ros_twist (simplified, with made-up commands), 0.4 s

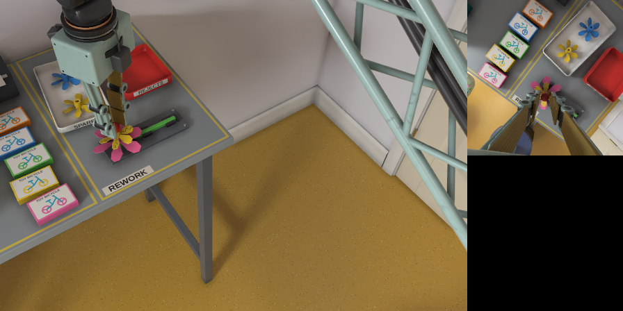R 850 137 88, 0 0 -100, 48 -88 0, 28. Camera 164 361 871, 48 -38 -79, -58 -81 3

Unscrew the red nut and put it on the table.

twist: {linear: {x: 0.000, y: 0.000, z: 0.000}, angular: {x: 0.00, y: 0.00, z: 0.41}}
gripper: {position: 0.014}
